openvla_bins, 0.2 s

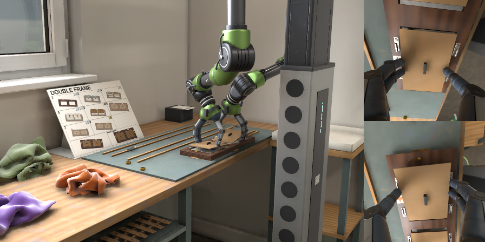R 223 50 1953, 8 94 32, 81 12 -57, 95, tips 0 -56 146, 12 56 147, -12 56 146. L 109 81 1797, -6 99 13, 82 12 -57, 77, tips 0 47 145, 12 -47 146, -12 -47 147. Base. Camera 508, 0 -98 -21

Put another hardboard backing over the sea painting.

128 130 128 128 128 128 162 128 128 128 128 128 128 128 128 128 128 131 129 128 128 128 126 128 128 128 128 128 128 128 128 128 128 128 128
